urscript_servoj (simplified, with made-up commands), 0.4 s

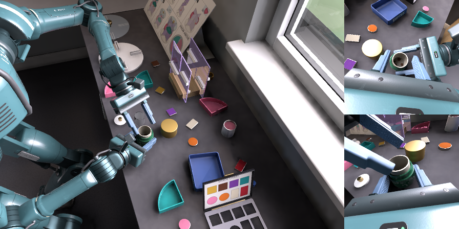R joints 6 2 -27 107 -139 51 -37, 458 68 770, 50 79 -36, 84 -54 0, 57. L joints 62 52 -78 124 -130 49 29, 455 72 831, 48 -55 -68, -75 -66 0, 56. Torso joints 289. Base. Camera 510 -493 1631, 4 61 -79, 100 1 5
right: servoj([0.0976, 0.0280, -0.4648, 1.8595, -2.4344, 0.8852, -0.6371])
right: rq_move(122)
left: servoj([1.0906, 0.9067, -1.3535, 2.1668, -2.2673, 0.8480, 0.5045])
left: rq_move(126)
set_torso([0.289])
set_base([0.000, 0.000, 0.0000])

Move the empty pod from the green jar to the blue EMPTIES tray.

right: servoj([0.0978, 0.0278, -0.4647, 1.8601, -2.4351, 0.8863, -0.6359])
right: rq_move(144)
left: servoj([1.0514, 0.8907, -1.3656, 2.1354, -2.3116, 0.8184, 0.5015])
